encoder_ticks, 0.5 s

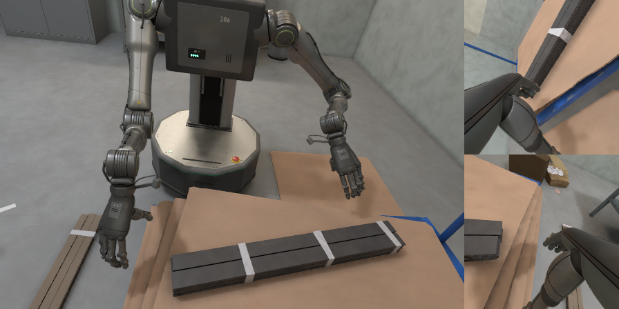R joints 38 -1 76 0 -85 30, 748 -125 382, -15 22 -96, 95 -24 -21, 114, tips 18 -19 143, 25 131 145, 5 131 146, -15 132 141, -33 130 118. L joints -18 51 126 11 -76 28, 390 584 389, -9 38 -92, -98 -20 1, 114, tips 18 19 144, 25 -131 145, 5 -131 146, -15 -132 141, -33 -127 120. Torso joints 328. Camera 1204 98 1125, -77 3 -63, -5 99 12
2477,2039,2909,2044,1084,2388,114,18,-19,143,25,131,145,5,131,146,-15,132,141,-33,130,118,1840,2625,3486,2175,1180,2371,114,18,19,144,25,-131,145,5,-131,146,-15,-132,141,-33,-127,120,328

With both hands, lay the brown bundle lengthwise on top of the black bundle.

2424,2085,2866,1981,1030,2544,114,18,-20,143,25,131,145,5,131,146,-15,132,141,-33,130,118,1741,2499,3505,2194,1192,2261,114,18,19,144,25,-131,145,5,-131,146,-15,-132,141,-34,-129,118,328
